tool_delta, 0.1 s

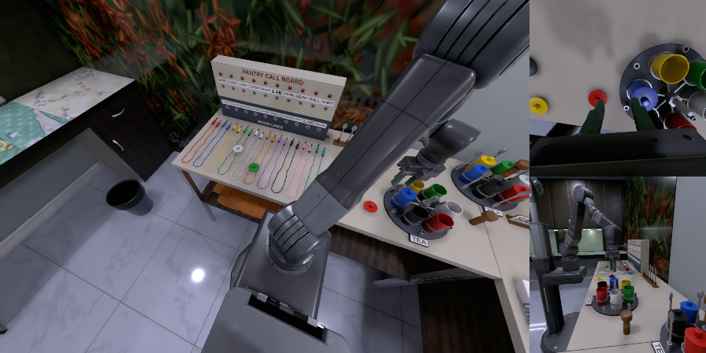R 513 558 358, 0 100 0, 100 0 -10, 41. Base. Camera 699, 0 82 57, 100 0 0

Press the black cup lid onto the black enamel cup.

R514448506500500503500 B500500500
